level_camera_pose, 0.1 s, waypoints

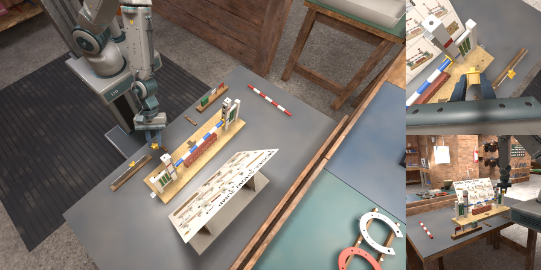R -211 730 379, 2 86 -51, -100 0 -4, 25. Base. Camera 1686, -3 87 49, 100 3 0
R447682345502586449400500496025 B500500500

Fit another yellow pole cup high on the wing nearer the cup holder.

R455678343490586450402500519000 B501500500
